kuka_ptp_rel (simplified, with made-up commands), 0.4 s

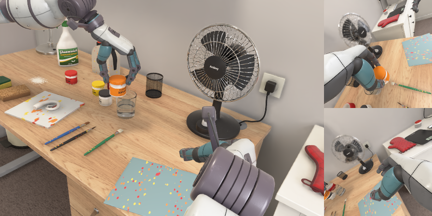R joints 107 32 -66 96 -89 48 -124, 782 132 213, -37 75 -55, 92 36 -12, 70, tips 22 13 154, 30 103 155, 6 103 155. L joints -38 80 88 129 77 -71 33, 561 489 216, 0 1 -100, -100 -4 0, 46, tips 22 -23 153, 30 -91 155, 5 -87 154. Torso joints 276. Camera 637 -347 594, 8 86 -50, 100 -4 8

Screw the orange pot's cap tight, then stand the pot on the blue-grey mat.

R: PTP_REL {A1 -4.54, A2 -0.38, A3 2.47, A4 1.38, A5 4.26, A6 -3.65, A7 -2.87}
R: GRIP(70.2)
L: PTP_REL {A1 1.03, A2 9.76, A3 -1.17, A4 3.44, A5 -8.62, A6 -11.36, A7 27.19}
L: GRIP(31.2)
